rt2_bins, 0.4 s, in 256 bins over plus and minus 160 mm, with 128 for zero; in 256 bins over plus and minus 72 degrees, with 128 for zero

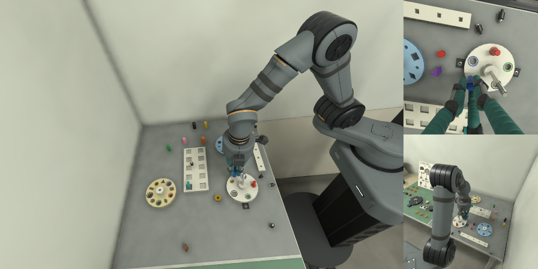R 508 -37 65, 2 0 -100, -80 61 -1, 15. Base. Camera 597 338 711, 3 -67 -74, -100 5 -9

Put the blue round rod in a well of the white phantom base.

0 103 126 123 128 128 128 237 128 128 128
